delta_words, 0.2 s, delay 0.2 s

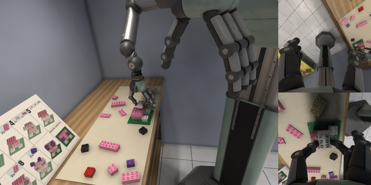R -46 465 753, 0 100 1, 97 0 -23, 27, tips 0 -24 145, 23 78 145, 0 21 146, -23 84 143. L 91 103 263, 0 100 0, -61 0 79, 126, tips 0 76 145, 23 -74 147, 0 -74 147, -23 -74 147. Base. Camera 555, -5 46 88, 99 11 0

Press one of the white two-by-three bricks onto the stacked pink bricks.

R right 1 down 8 tipaway 0 close 15t500508497i500500500m500487496r500505497 L right 0 B500500500
